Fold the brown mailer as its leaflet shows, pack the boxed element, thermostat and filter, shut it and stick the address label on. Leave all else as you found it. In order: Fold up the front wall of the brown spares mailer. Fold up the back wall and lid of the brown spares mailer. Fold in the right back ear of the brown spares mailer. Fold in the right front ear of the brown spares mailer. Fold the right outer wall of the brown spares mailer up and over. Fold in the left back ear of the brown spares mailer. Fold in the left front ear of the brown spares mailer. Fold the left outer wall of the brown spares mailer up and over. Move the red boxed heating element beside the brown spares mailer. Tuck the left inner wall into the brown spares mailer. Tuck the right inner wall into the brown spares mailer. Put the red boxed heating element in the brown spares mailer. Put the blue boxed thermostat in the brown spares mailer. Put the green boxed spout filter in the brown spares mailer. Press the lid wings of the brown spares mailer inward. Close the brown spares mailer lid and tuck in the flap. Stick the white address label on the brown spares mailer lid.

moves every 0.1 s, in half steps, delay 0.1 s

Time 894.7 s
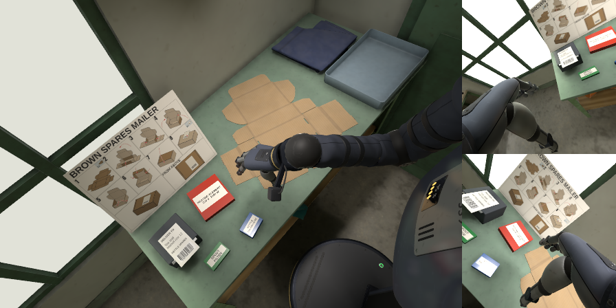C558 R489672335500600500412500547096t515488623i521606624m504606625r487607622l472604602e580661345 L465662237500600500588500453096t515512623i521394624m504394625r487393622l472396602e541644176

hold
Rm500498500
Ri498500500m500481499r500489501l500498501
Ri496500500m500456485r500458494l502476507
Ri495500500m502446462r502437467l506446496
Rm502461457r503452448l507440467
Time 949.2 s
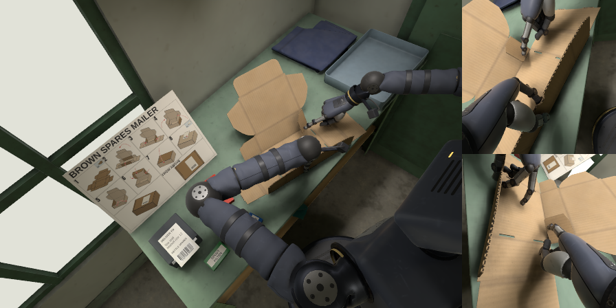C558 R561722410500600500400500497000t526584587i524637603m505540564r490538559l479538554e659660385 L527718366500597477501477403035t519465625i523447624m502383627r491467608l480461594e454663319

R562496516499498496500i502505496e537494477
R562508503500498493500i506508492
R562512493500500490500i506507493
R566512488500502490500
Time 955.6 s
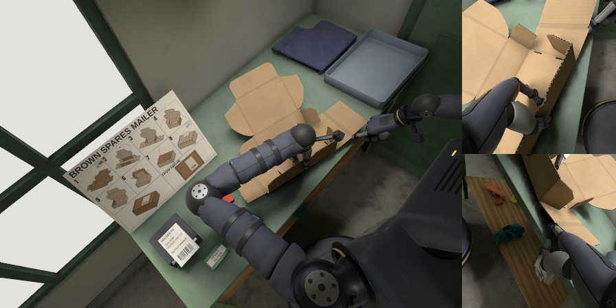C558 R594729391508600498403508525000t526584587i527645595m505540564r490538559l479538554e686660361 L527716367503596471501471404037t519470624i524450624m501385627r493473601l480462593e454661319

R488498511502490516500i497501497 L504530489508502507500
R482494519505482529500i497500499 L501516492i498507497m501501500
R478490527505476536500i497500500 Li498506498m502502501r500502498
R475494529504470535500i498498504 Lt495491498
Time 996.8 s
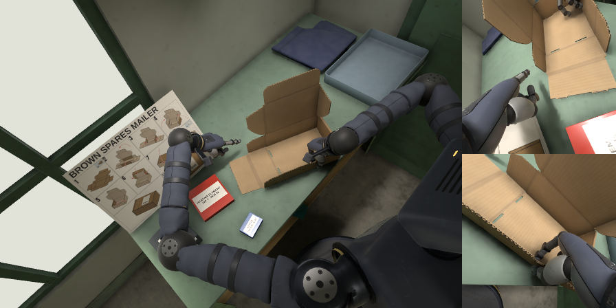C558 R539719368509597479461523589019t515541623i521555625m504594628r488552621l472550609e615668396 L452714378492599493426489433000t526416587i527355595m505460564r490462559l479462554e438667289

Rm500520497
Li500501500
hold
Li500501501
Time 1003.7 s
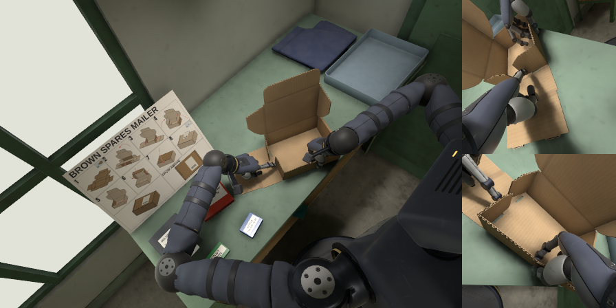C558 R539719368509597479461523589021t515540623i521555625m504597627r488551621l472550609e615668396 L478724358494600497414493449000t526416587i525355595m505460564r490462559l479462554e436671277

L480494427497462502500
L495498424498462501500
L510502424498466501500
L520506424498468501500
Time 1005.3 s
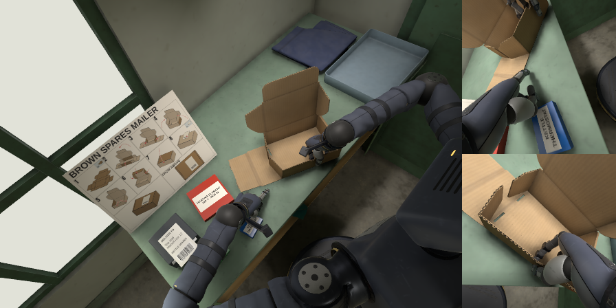C558 R538717369513595470462532587022t516541623i521557626m504599627r487553622l472550609e616667396 L481728327496599490457490411000t526416587i527357597m505460564r490462559l479462554e438663239

R497464512472500489500
R497468512473500491500e498486501 L498502504
R498480507481500495500e501486502 L492502519502500499500
Re500496500 L487504535e491506527
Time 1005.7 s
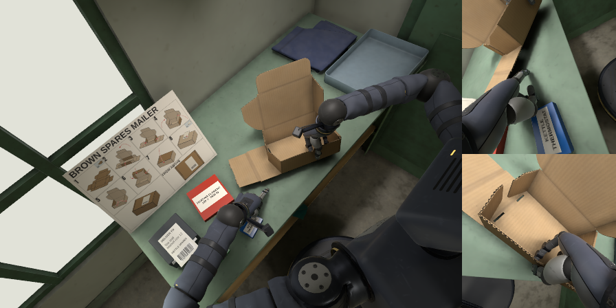C558 R538709372518587454465549580023t516542623i521557626m504603627r487553622l472550609e615663396 L481728329496600491457490410000t526416587i527357597m505460564r490462559l479462554e437664241

Rm499519495 L484504542504500499500
R500506497497500500500m499519495 L484504542504500499500
R502520493507500502500m499519494 L492504526
R504532489515500506500m499519493 L496504511
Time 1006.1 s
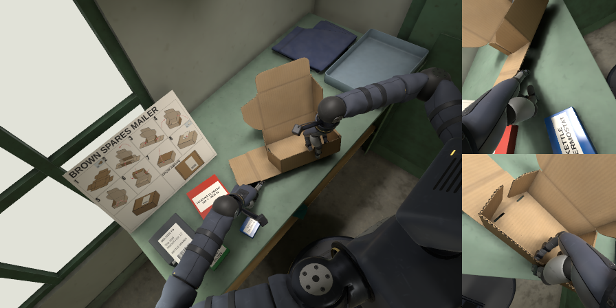C558 R538710371518588456464547581030t516541623i521557626m504615623r487553622l472550609e616664396 L478729336497600493457492410000t526416587i527357597m505460564r490462559l479462554e436665247

R508540487518500507500m500518492
R508544487519500505500m500512495 L500504503498500501500
R508544487520500507500
R505540486518500507500 L499504506502500499500i499500500
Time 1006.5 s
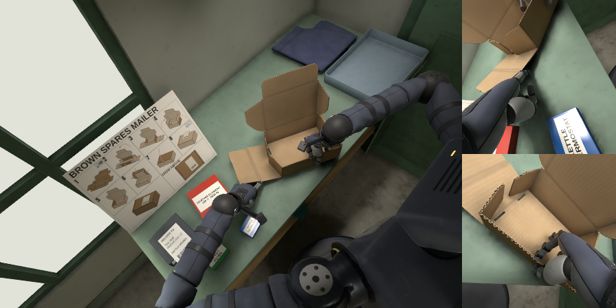C558 R538718369512595472462530587038t516541623i521557625m503632617r487552622l472550609e616667396 L478729337496600493457492410000t526416587i527356597m505460564r490462559l479462554e436665248

R506528491510500503500 L498502514512510493500
R504518495m500499500r500498499 L495498524523520485500i498500500
Ri499491497m500498501r500499500 L495494534528526481500
L494492542528528481500i499497496
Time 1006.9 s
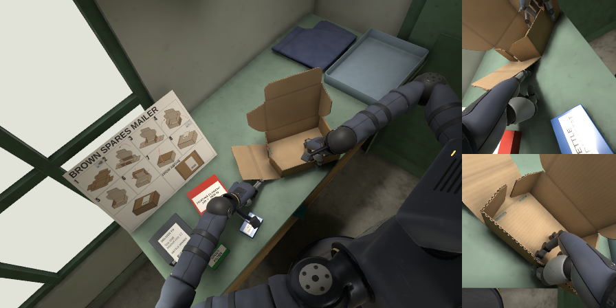C558 R538720369510597478461524589038t516540623i521555625m503633616r488550620l472550609e615667396 L477729341506600507446509417000t526416587i526358599m505460564r490462559l479462554e436666246

Rt501513495 L498494544525532481500i499495495
Ri500492497m500496503 L504498545523534480500i501495495
L510500546520534480500i502496495
L514502548519536478500i503496495
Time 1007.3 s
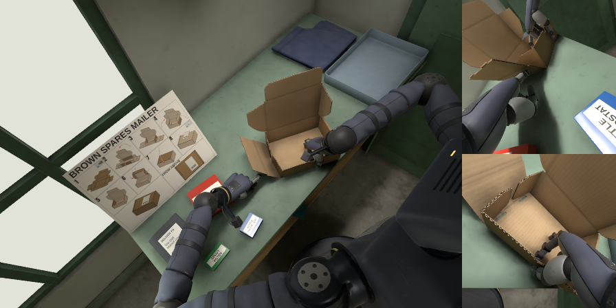C558 R538720369510597478461524589038t516540623i521555625m503632617r488550621l472550609e615667396 L478728350520596519432528432000t526416587i526356597m505460564r490462559l479462554e436669250

Rm500495503 L515504546519536478500i503495493
Rm500494504 L515504543517534479500
L511502527512520486500i501495493
Li500496492
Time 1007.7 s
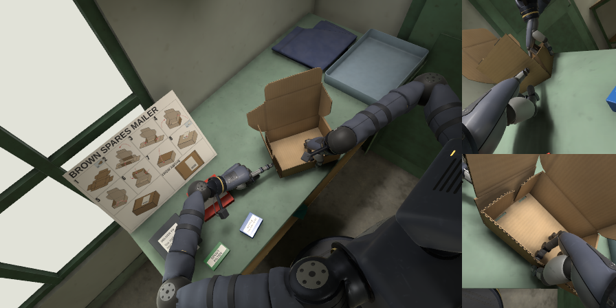C558 R538720369509597478461524589038t516540623i522555624m504632618r488550621l472550609e615667396 L482729360541588523423547456000t526416587i529352592m505460564r490462559l479462554e437680265

Rm500493503 L502500499500502500500i498496493
Li497496494
Li498496493
L500498503t496515518i493515517m501497510r500498505l500499505
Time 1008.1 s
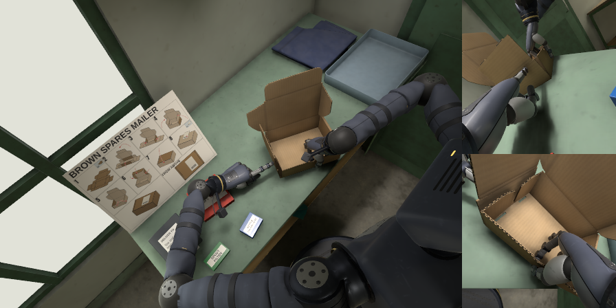C558 R538720369509597478461524589038t516540623i522555624m504631618r488550621l472550609e615667396 L482729359541588523423547457000t526416587i526350587m505460564r490462559l479462554e437680265

L502484509500504497500t489560537i490568538
L505472516501506494500t490564533i492585534r500499504
L506478521499508496500t494549516i493580523r500500502e499496526
R503516498 L505488524497508500500t497529502i495575510r500499503
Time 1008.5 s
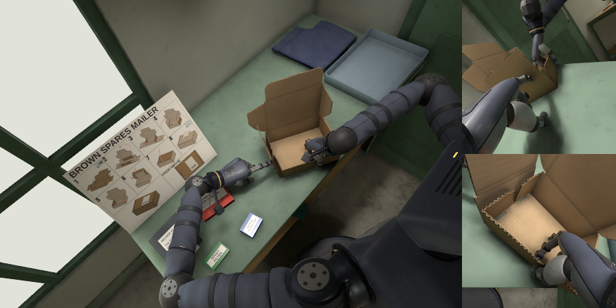C558 R539720368510597479461524589037t516541623i522555625m503630619r488550621l472550609e615667396 L483719361549583525425555464043t516477625i520382617m506457574r490461564l479461559e437680267

L507490525496506501500
L512476526497508500500i498513499
L509462521500508497500t499505500i498482503
L507460520502508493500t500501500i498476503
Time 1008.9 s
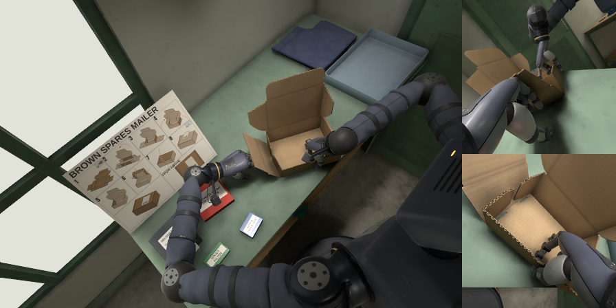C558 R539720368509597479462523589037t516540624i522555624m502629619r488550621l472550609e615667396 L485715365552582522424557468030t515492624i516437623m506457574r490460566l479461559e437680272

L506460521502510493500i500483501
L506460521502510493500i500489500e507510530
L507460520504510492500i500492500e511518527
L509466518503508490500e512520529
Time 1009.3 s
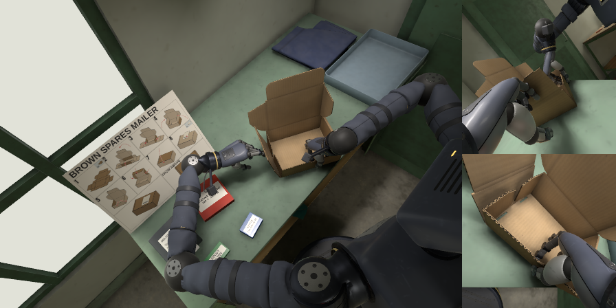C558 R539720368509597479462523589037t516540624i522555624m502629619r488550621l472550609e615667396 L487705369559578520426562476041t515492624i515415625m506457574r490460566l479461559e439682280

L518474517501506494500
L531484514
L538490514
L538494514
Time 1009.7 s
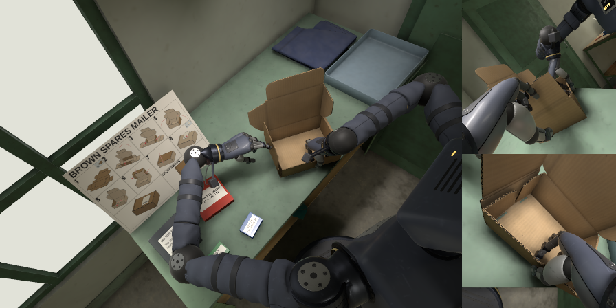C558 R539720368509597479462523589037t516540624i522555624m502629619r488550621l472550609e615667396 L492701372561577518426564478042t515492624i515413625m506457574r490460566l479461559e440684283

L535500513
L537506512500500503500i500499500
L537514512498500507500
L535520513497500510500i500498501
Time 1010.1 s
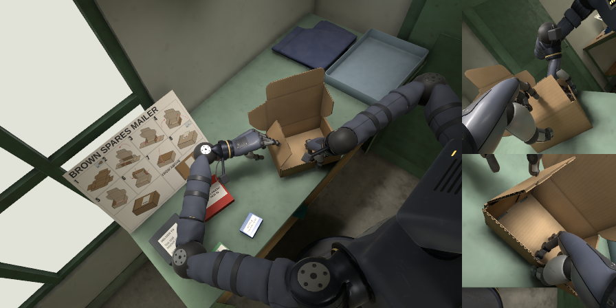C558 R539720368509597479462523589037t516540624i522555624m502629619r488550621l472550609e615667396 L500702374560578518425562478041t515492624i515415625m506457574r490460566l479461559e441685287

L532526513495498514500
L528530511495500519500e501486517
L520534507494500525500e499478518
L509536506490500530500
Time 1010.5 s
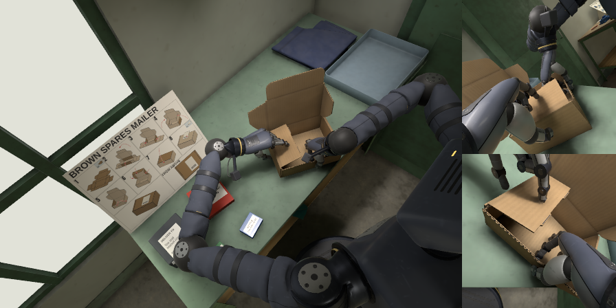C558 R539720368509597479462523589037t516540624i522555624m502629619r488550621l472550609e615667396 L505707376551585515419553476042t515492624i515413626m506457574r490460566l479461559e442684290

L502532503490500533500i500501499
L497526502490500533500
L496518501493500520500
Li501502500
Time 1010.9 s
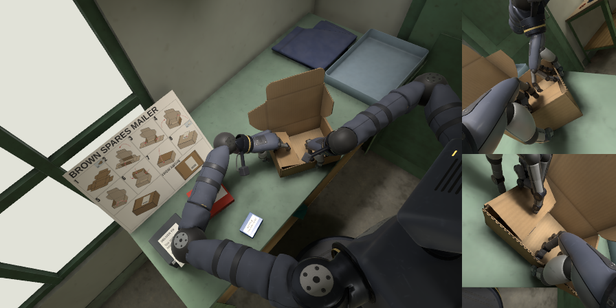C558 R539720368509597479462523589037t516540623i522555624m502629619r488550621l472550609e615667396 L505713376531595509409532473043t515492624i515412625m506457574r490460566l479461559e442678294

Li501503500
Lm500500501
L498504501500500503500t500496500i500502500
L500506503495500514500
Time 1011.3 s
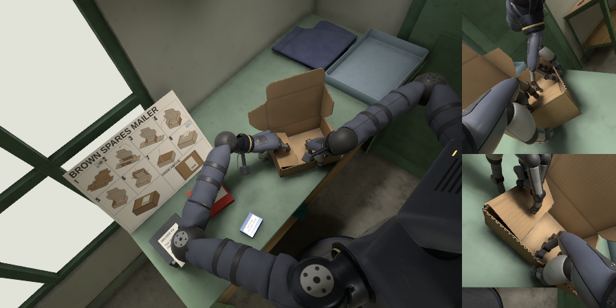C558 R539720368509597479462523589037t516540623i522555624m502629619r488550621l472550609e615667396 L505713376529595509409530473042t515491624i515412625m506457574r490460566l479461559e442677295

L501510504491500524500t500496500
L502512506490500530500t500496500
L503512508490500533500i500501501e508462534
L503514508490500533500t500497500e512460539
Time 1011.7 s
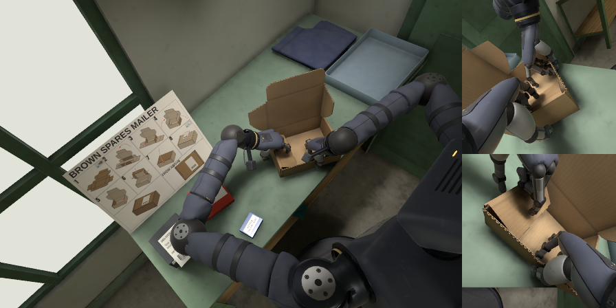C558 R539720368509597479462523589037t516540623i522555625m502629619r488550621l472550609e615667396 L505714376509600503405510471036t515486624i515413625m506457572r490460566l479461559e443671300

L502516509489500531500t500497500
L500518507487500532500i500501500
L499518506488500534500t500497500i499500500
L499518506490500533500i500499500
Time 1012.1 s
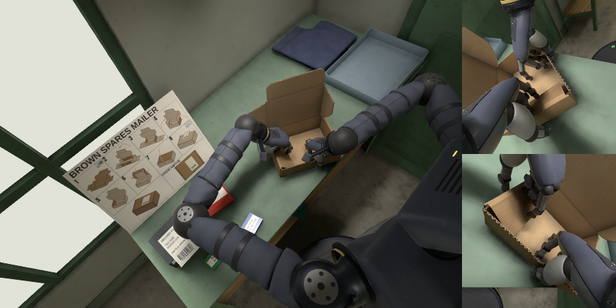C558 R539720368509597479462523589037t516540623i522555625m502629619r488550621l472550609e615667396 L505715377489599497405488472034t515484624i515413625m506457572r490460566l479461559e445665306

L499518506489500531500t500497500
L496516505489498531500
L496514505490498530500t500497500
L498510504495500519500
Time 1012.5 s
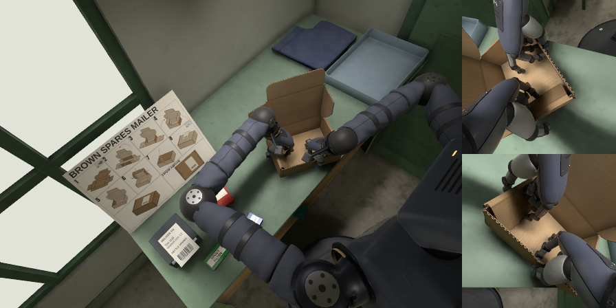C558 R539720368509597479462523589037t516540623i522555624m502629619r488550621l472550609e615667396 L504717378466593490411464473031t515481624i515412625m506457573r490460566l479461559e451660315

Lt500497500
hold
Lt500498500
Lt500498500
Lt500498500
Lt500497500
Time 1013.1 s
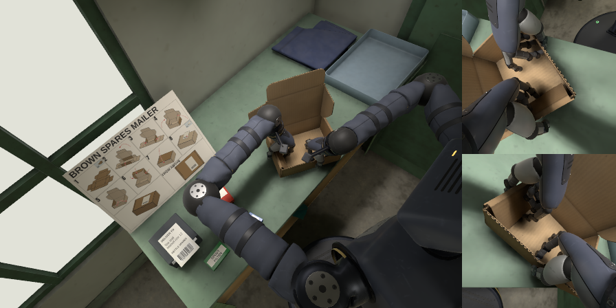C558 R539720368509597479461523589037t516540623i522555624m502629619r488550621l472550609e615667396 L504718378461591489413459473026t515475624i515412625m506457574r490460566l479461559e453658318

hold
Lt500497500
hold
Lt500495498i500508500r500500499
Lt500494498i500510500m500500498r500500498l500499499
Lt501493498i501510500m500500497r500500497l500499498
Lt501493499i501510500
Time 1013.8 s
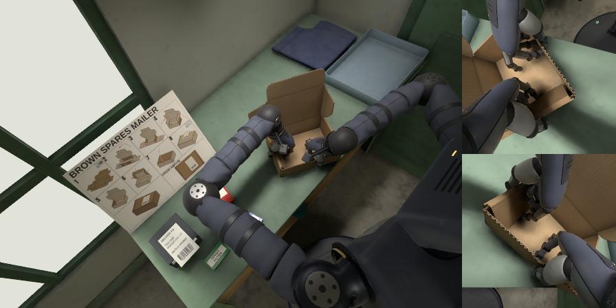C558 R539720368509597479462523589037t516540623i522555624m502629619r488550621l472550609e615667396 L504718378461591489413459473019t515470623i515417625m506456573r491460565l479461559e453659318

Lt501492499i501510500m500500498r499500498l501500498
Lt500491498i500510499m500500498
Lt500488497i500511498r500499499
Lt501486497i501511498r500499499l500500499
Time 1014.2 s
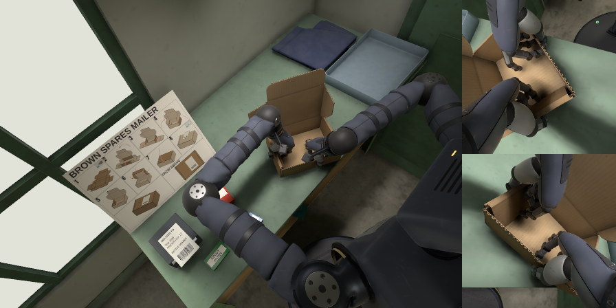C558 R539720368509597479462523589037t516540623i522555624m502629619r488550621l472550609e615667396 L504718378461591489413459473012t515467623i515423625m506456570r490460563l479460557e453659318

Lt501485496i501512498m500500499
Lt501485496i501513498r500500499
Lt501484495i501514497m500500499r500500499
Li502515497l500499499
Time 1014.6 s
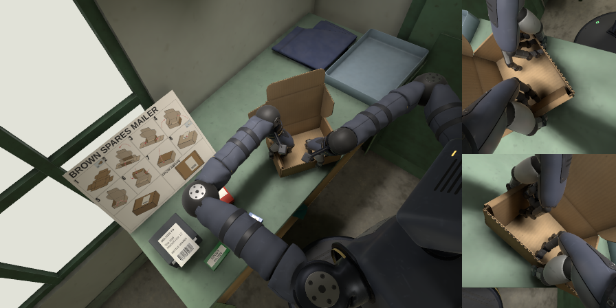C558 R539720368509597479462523589037t516540623i522555624m502629619r488550621l472550609e615667396 L504718378461592489412460473010t515466623i515424625m506456569r490459562l479460556e453659317

L502502503t502483494i502516497m500500499
Lt502482494i502516497r500500499
Lt502481493i502516497m500500499
Lt502480492i502516496m500500499l501500499
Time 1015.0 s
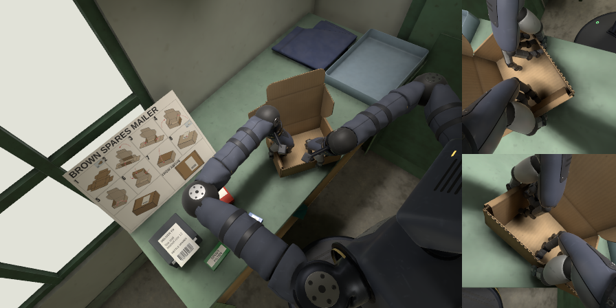C558 R539720368509597479462523589037t516540623i522555624m502629619r488550621l472550609e615667396 L504718378461592489412460473008t515465623i516427625m506456568r490459561l478459555e453659317

Lt502479492i502516496r500499499
Lt502478492i501516496m500500499
Lt502477491
Lt503476490i502515496m500500499r500500499
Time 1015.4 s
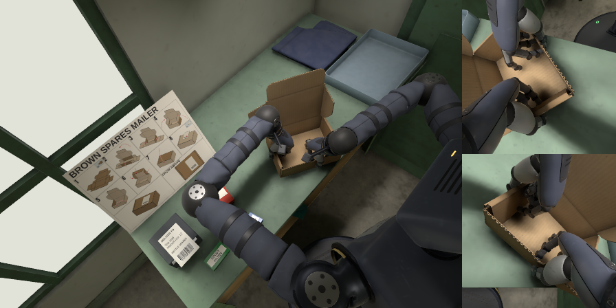C558 R539720368509597479462523589037t516540623i522555624m502629619r488550621l472550609e615667396 L503718378461591489413460473004t516463623i516432624m506456567r490458560l479459554e452659317

Lt503476489i502514496m500500499l500500499
Lt503475488i502514495
Lt503474488m500500499
Lt503473487i501512496r500500499
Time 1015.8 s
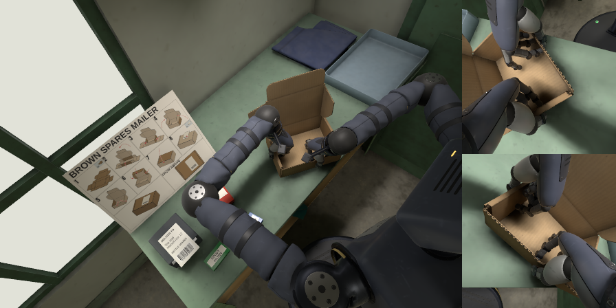C558 R539720368509597479462523589037t516540623i522555624m502629619r488550621l472550609e615667396 L503718378461591489413459473001t516462622i517437623m506456566r490458559l479459553e453659317

Lt503472486m500500499
Lt504471486i501509497
Lt504471485i502510496r500501499l500499499
Lt504470484i502511496m500500499
Lt505469483i502512495r500501499
Lt505468483i502513495
Lt505467482i502514495m500500499r500500499
Lt505467481i502515494
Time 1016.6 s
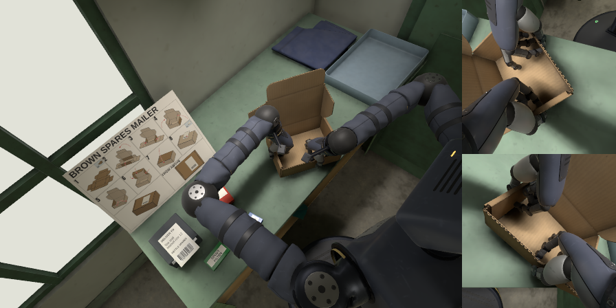C558 R539720368510597479462523589037t516540623i522555624m502629619r488550621l472550609e615667396 L503718378461591489413459474000t516461622i518441622m506455565r490457557l478459552e452659317

L510502503499498498500t505466480i502516493l500500499
L507500502502500486500t505465480i502517493m500501499r500501499
L504496502507500472500i502517492
L500494500510500467500t506464479i502517492m500501498r500501499e470522457
L497492500511498464500t506462477m500501498
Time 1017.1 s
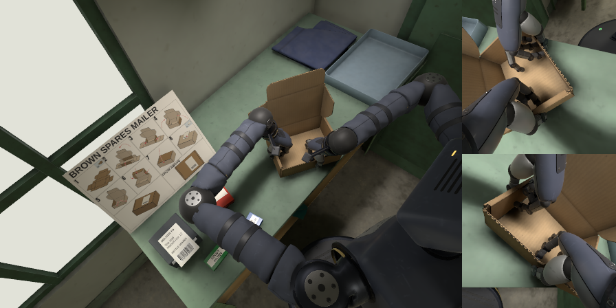C558 R539720369509597479462523589037t516540623i522555624m502629619r488550621l472550609e615667396 L503717378475596493407474473000t516463623i519445621m506453566r490456556l478459551e449662312

L494492499511498462500m500501499
L493492500511498459500t506462477i500512494
L492494499511496459500m500501499
L490494500510496457500t506459476
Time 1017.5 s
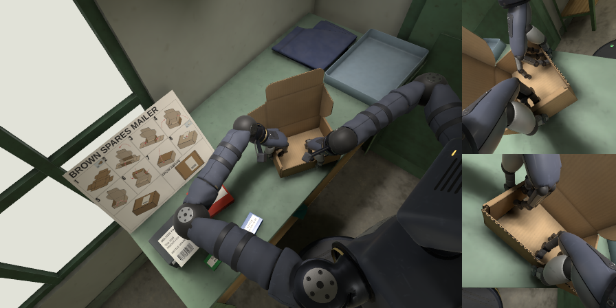C558 R539720369509597479461523589037t516540623i522555624m504629619r488550621l472550609e615667396 L504716377499600500404499473003t516467624i519449620m506450569r490456556l478459551e444669304

L488496501510496457500t507457474i501508496m500502499
L488498501511496459500t507457475i501507497m500502499e489538458
L488504501507494470500
L491514502t507455474
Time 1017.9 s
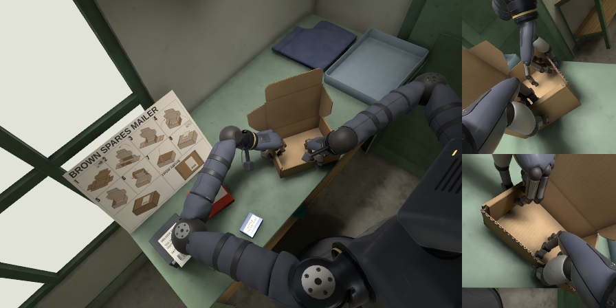C558 R539720369509597479461523589037t516540623i522555625m504629619r488550621l472550609e615667396 L504716377519598507406520474007t517469624i519448620m505446572r490456556l478459551e443674299

L492520503499496488500r500501499
L492528503t507456475
Rm500495503 L492534503
Rm500493504 L492540503t504457476i501513492
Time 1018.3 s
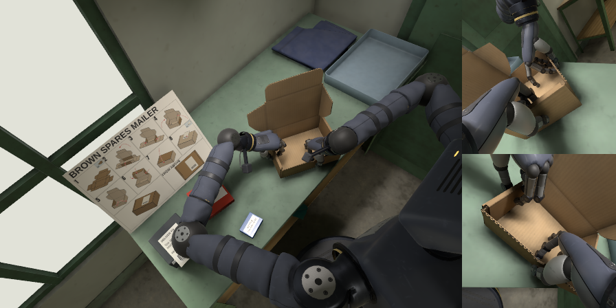C558 R539720369509597479461523589037t516541623i522556625m504630619r488551621l472550609e615667396 L504716377521597509406523474007t517469624i519449620m505445572r490456556l478459551e442675297

Rm500492504
Rm500491504 L491540502
L491540502i495509495
Rm500492504 Li494507496
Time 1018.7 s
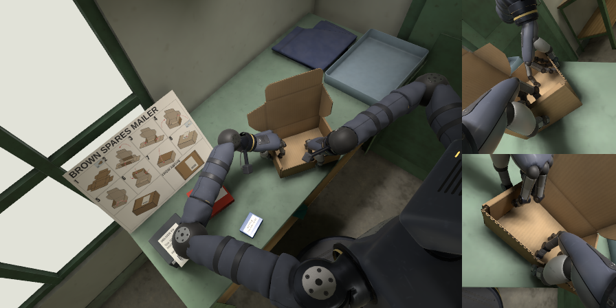C558 R539720369509597479461523589036t516541623i522556625m504628619r488551621l472550609e615667396 L504716378521597510406523474007t517470624i524450620m505445572r490456556l478459551e442676297

Lt503463483m500503499r500501500
Lt501485496i502503499m500501500r500501500
L491540502t500501500i505501500m500501500r500500501
Lt500502500i505499500m500501500r500501500
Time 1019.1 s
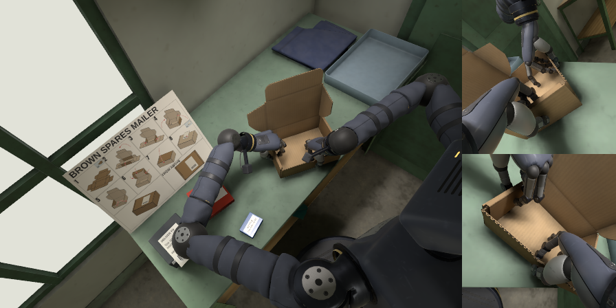C558 R539720369509597479461523589036t516541623i522556625m504628620r488551621l472550609e615667396 L504716378522597510406524474009t517471624i523449620m505445572r490456556l478459551e442676297

Lt500503499i503498500r500501500
Lt500503500i502497501r500500501
Lt499514500i501482505m500504502r500502504l501502502
Lt498523499i498469506m501508502r500503508l501502506
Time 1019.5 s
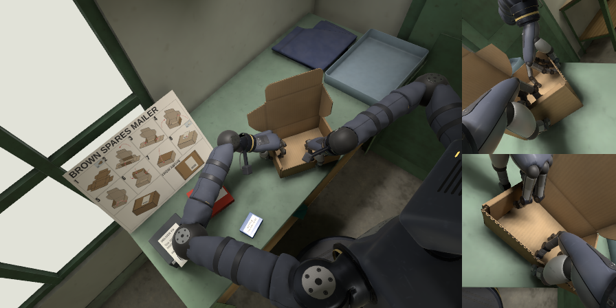C558 R539720369509597479461523589036t516541623i522556625m504628620r488551621l472550609e615667396 L504716378523597511407525474015t517476624i526446621m505446572r490456556l478459551e442677296

Lt498516500i495472504m501511502r500505509l500500504
Lt499506500i493485501m501509502r500501509l500500503
Lt499499500i492496499m501511502r500501509l500500502
L483542498t500498500m501511502r500500510
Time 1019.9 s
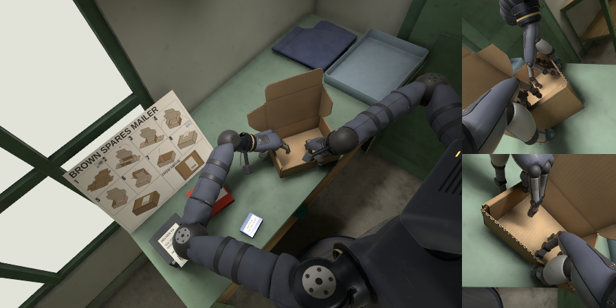C558 R539720369509597479461523589036t517541623i522556625m504628620r488551621l472550609e615667396 L505715378524597511407526473045t515493624i519415626m506451573r490460560l478460556e442677297

Li496500499m501511502l501500502
L480544497m501511501r500500510
L478544497m500511501r499499511
L478534497492498499500m500510501l500500501
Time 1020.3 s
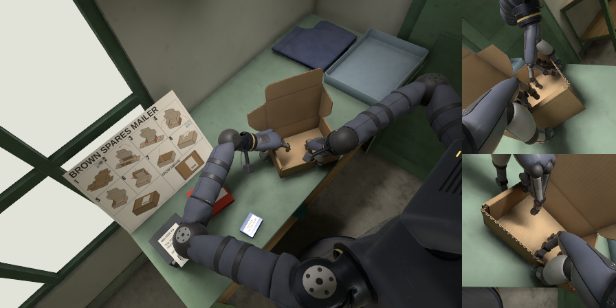C558 R539720368509597479461523589036t517541623i522556625m504628620r488551621l472550609e615667396 L505715378523597510407525474042t515492624i515415625m506455575r490462565l479460558e442676297

L478522497491498502500r499497510
L478510497490498503500m500509499r500497509l500501501
L479502499492498503500m500509497r500497506
L482502499m501509496r500497503
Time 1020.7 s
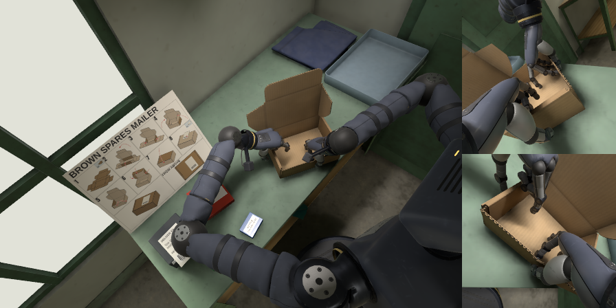C558 R538720369509597479461523589036t517541623i522556625m505628620r488551621l472550609e615667396 L504713378519598507406520472040t515492624i515415625m506460579r490459575l479461560e442674298

L487504500496500498500m501507495r500500498
Lm501504495r500501495
L498508501r500501495
Rt500510496i499493498m500495503 L500504503m500498498
